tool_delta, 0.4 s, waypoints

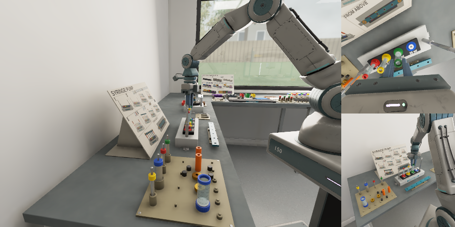R 99 189 837, 1 100 -1, 50 1 87, 21. Camera 338, 0 26 96, 100 1 0

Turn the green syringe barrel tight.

R501500499500500603479
